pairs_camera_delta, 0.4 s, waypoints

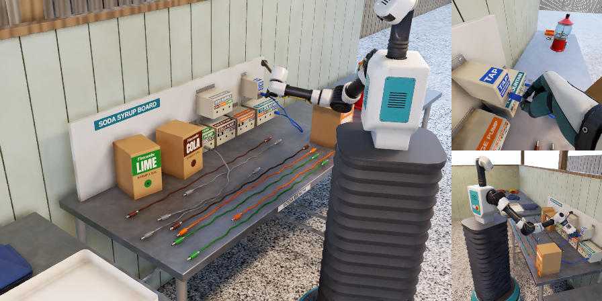R 211 -273 2485, -45 57 69, 64 -33 69, 0, tips 15 36 124, 16 55 125, 6 43 71, -10 40 63, -21 39 57. Base. Camera 1053, 1 -90 -44

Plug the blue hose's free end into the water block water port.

position x=-1 y=-2 z=+0 rotation rx=+0.0 ry=-0.1 rz=+0.1 thumb thumb_x=+1 thumb_y=+9 thumb_z=-2 index index_x=+1 index_y=-9 index_z=-3 middle middle_x=+0 middle_y=+0 middle_z=-5 ring ring_x=+0 ring_y=+0 ring_z=-4 little little_x=+0 little_y=+0 little_z=-4 | base forward=+0 left=+0 turn_left=+0.0
